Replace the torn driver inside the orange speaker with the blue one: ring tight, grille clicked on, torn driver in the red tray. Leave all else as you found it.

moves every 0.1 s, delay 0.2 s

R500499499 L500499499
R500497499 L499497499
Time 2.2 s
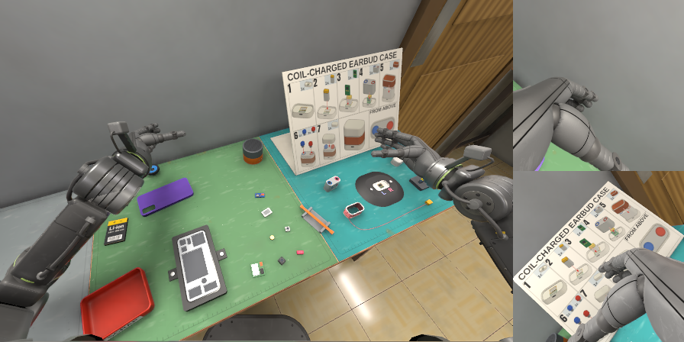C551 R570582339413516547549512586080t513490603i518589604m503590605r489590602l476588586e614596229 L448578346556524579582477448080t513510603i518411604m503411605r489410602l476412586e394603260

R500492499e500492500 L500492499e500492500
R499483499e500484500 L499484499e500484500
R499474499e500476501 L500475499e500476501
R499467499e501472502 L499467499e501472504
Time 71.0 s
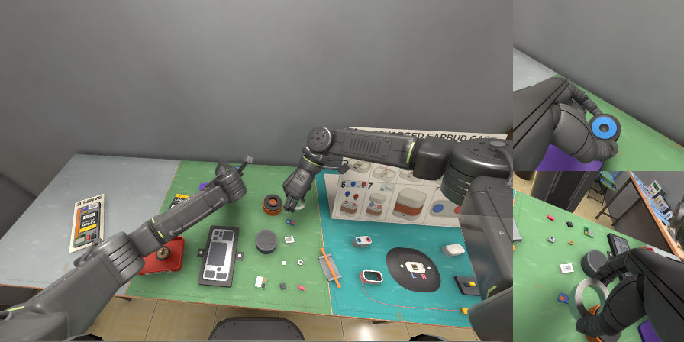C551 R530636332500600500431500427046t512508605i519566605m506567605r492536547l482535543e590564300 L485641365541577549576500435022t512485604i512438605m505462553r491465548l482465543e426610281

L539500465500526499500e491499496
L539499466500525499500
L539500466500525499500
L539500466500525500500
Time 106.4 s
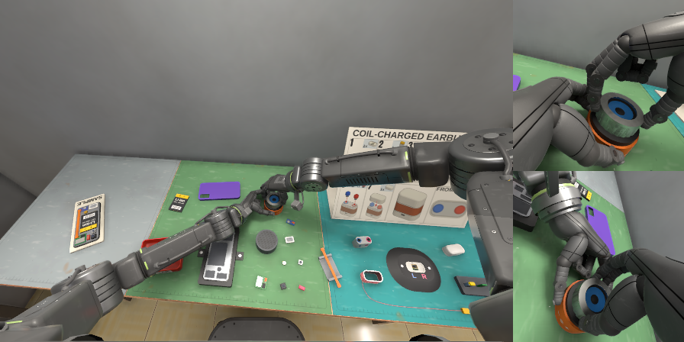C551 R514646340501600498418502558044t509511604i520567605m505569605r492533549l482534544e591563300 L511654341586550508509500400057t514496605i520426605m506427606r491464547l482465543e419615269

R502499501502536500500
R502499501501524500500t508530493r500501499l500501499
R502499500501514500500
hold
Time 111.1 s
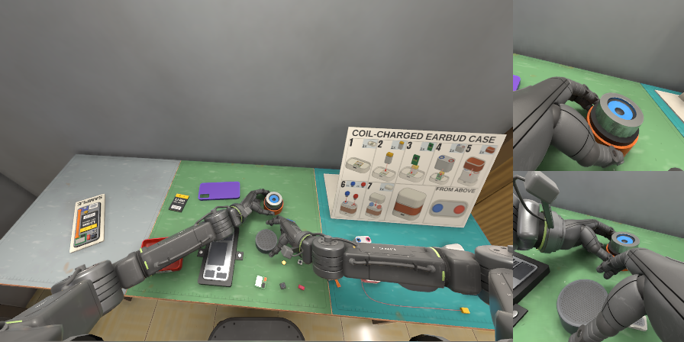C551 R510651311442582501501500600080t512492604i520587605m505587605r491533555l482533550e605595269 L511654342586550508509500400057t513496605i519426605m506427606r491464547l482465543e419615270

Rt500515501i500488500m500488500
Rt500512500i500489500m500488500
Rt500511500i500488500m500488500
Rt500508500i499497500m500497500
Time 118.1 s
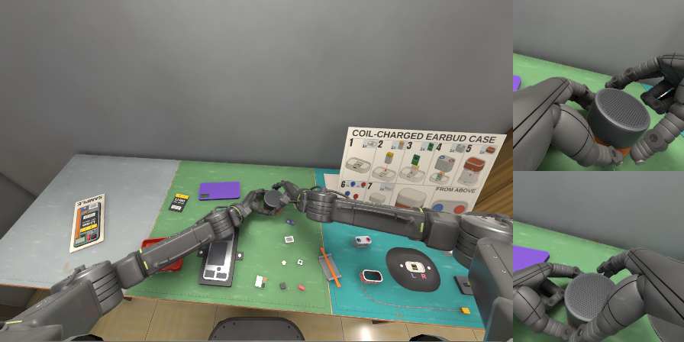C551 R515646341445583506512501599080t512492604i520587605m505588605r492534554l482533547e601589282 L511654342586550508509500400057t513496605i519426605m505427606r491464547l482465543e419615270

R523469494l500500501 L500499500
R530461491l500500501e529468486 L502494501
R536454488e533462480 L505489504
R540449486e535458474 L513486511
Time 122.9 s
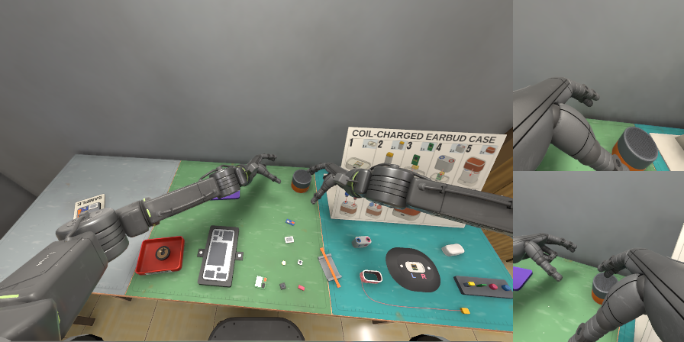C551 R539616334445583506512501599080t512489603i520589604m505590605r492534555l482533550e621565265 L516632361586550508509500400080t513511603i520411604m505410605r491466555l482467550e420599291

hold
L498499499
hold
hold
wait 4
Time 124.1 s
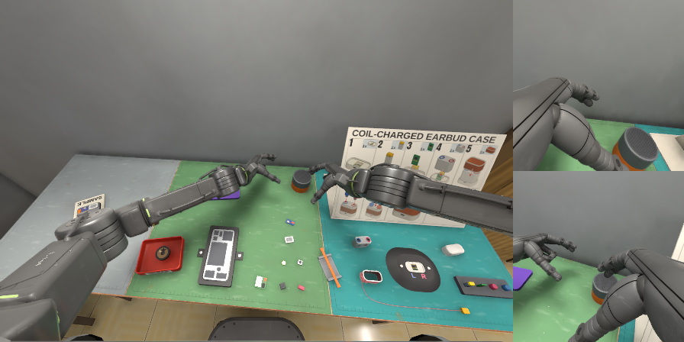C551 R539616334445583506512501599080t512489603i520589604m505590605r492534555l482533550e621565265 L516632361586550508509500400080t513511603i520411604m505410605r491466555l482467550e420599291

hold
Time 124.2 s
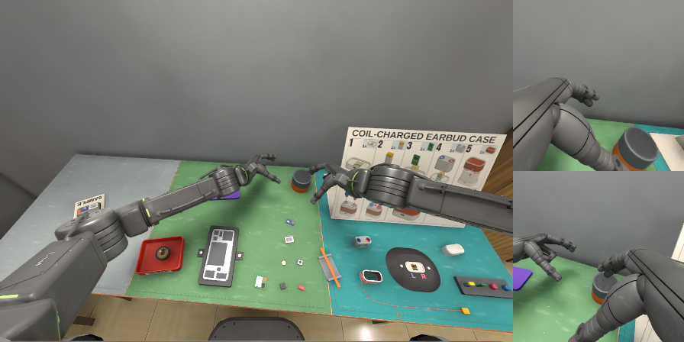C551 R539616334445583506512501599080t512489603i520589604m505590605r492534555l482533550e621565265 L516632361586550508509500400080t513511603i520411604m505410605r491466555l482467550e420599291

hold
hold
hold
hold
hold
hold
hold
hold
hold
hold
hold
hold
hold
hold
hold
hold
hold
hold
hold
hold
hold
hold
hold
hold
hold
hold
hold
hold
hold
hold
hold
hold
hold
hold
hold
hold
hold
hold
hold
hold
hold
Rt500501500
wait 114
done
